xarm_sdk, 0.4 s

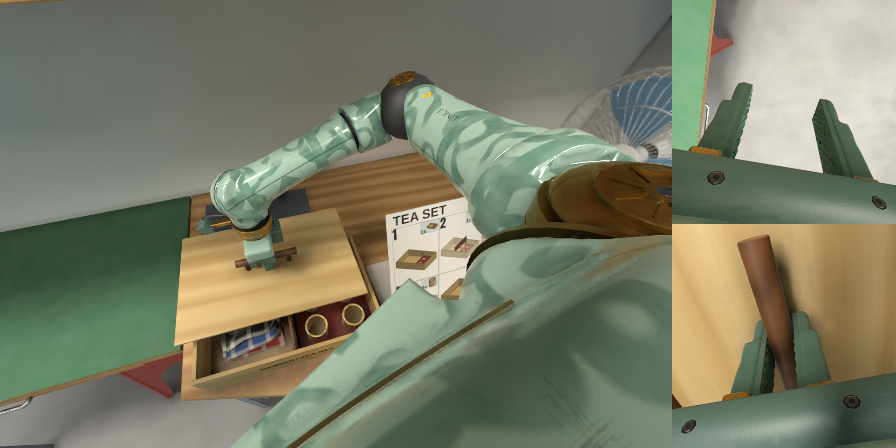R 418 -137 128, 0 0 -100, 90 -44 0, 15. L 369 269 262, 0 1 -100, -93 37 0, 49. Base. Head -42 52. Camera 100 -50 637, 46 -41 -79, -67 -74 0
right.set_servo_cartesian([418.1, -136.6, 127.9, -179.9, 0.0, 64.1])
right.set_gripper_position(119)
left.set_servo_cartesian([369.2, 269.1, 261.8, -179.9, 0.5, -111.6])
left.set_gripper_position(375)
base.move(0.0, 0.0, 0.0)
head.move(-42.0, 52.0)

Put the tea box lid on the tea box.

right.set_servo_cartesian([376.9, -122.5, 126.9, -179.6, 0.0, 64.3])
right.set_gripper_position(0)
left.set_servo_cartesian([368.8, 269.1, 262.0, -179.9, 0.5, -111.6])
